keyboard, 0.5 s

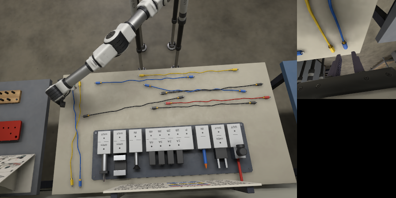R -492 1055 466, -12 82 56, -98 0 -20, 28. Base. Camera 1110, -4 94 33, 100 4 0

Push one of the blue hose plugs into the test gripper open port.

> f33 w4 e1
